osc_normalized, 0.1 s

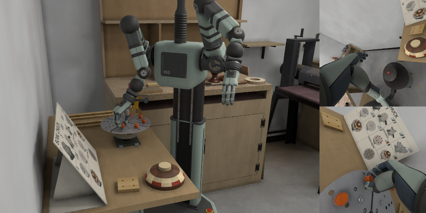R 424 -130 129, -1 0 -100, 91 -42 -1, 13, tips 13 24 104, 19 51 105, 5 49 105, -9 36 47. L 416 352 318, -1 0 -100, -98 -18 1, 81, tips 13 31 88, 18 -110 90, 4 -111 90, -11 -111 88. Base. Camera 1505 608 654, -85 -42 -32, -45 89 1

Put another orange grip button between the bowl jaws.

[-0.001, -0.001, -0.015, 0.000, 0.000, 0.000, 1.00, 0.000, 0.000, 0.000, 0.000, 0.000, 0.000, 0.000, 0.000, 0.000, 0.000, 0.000, 0.000, 0.000, 0.000, 0.000, 0.000, 0.000, 0.000, -1.00, 0.000, 0.000, 0.000, 0.000, 0.000, 0.000, 0.000, 0.000, 0.000, 0.000, 0.000, 0.000, 0.000, 0.000, 0.000]
